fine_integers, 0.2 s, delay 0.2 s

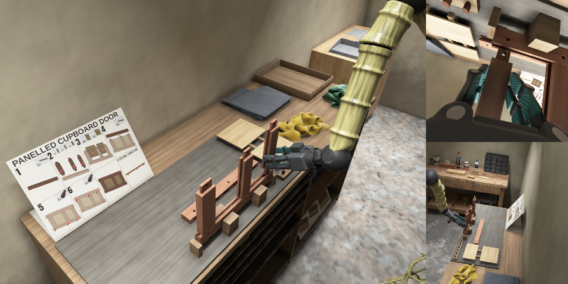R 725 4 175, 85 -18 -50, 21 98 0, 45. Base. Camera 487 866 918, 39 -69 -61, -87 -49 0
72499,370,17531,2198,20854,-1249,4451,0,0,0

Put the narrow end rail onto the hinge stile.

72455,560,15997,2181,20734,-1265,3461,-1,0,0
